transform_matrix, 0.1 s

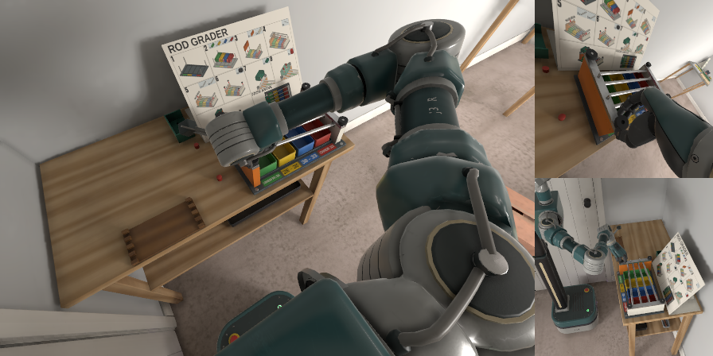R 435 -195 136, 1 0 -100, 64 -77 0, 21, tips 14 28 124, 24 63 125, 6 65 125, -10 41 57, -22 41 51. Base. Head -32 59. Camera 111 -39 626, 44 -28 -85, -53 -85 0
matrix: 0.772 0.635 0.012 0.435 0.635 -0.772 0.004 -0.195 0.012 0.004 -1.000 0.136; gripper: 0.021; thumb: 0.014 0.028 0.124; index: 0.024 0.063 0.125; middle: 0.006 0.065 0.125; ring: -0.010 0.041 0.057; little: -0.022 0.041 0.051
base: 0.000 0.000 0.000
head: -0.559 1.022

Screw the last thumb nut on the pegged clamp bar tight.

matrix: 0.617 0.787 0.005 0.435 0.787 -0.617 0.000 -0.196 0.003 0.005 -1.000 0.136; gripper: 0.023; thumb: 0.016 0.027 0.124; index: 0.024 0.064 0.125; middle: 0.006 0.066 0.125; ring: -0.010 0.041 0.058; little: -0.021 0.041 0.052
